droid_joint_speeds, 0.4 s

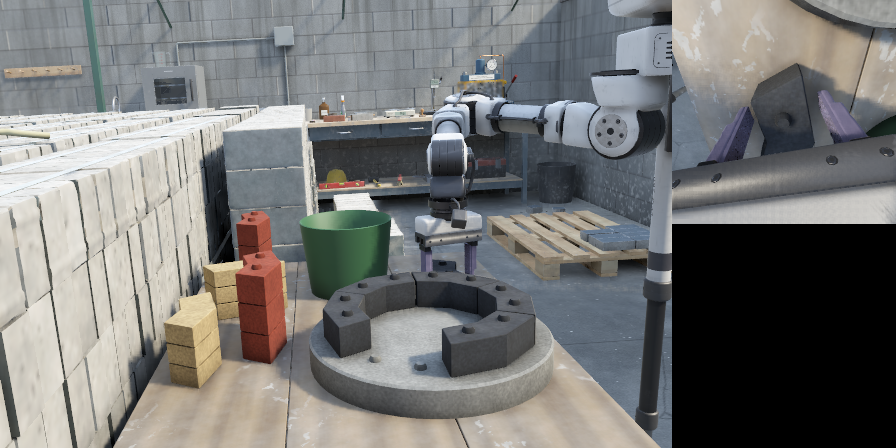R joints 42 95 -97 132 -91 81 -26, 568 143 34, 0 0 -100, 90 44 0, 72. Torso joints 606. Base. Camera 558 1240 389, 19 -96 -22, -98 -18 -5

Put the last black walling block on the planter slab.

[-0.01, -0.03, -0.07, -0.01, -0.07, -0.03, 0.01, 0.66, 0.000, 0.000, 0.000, 0.000]
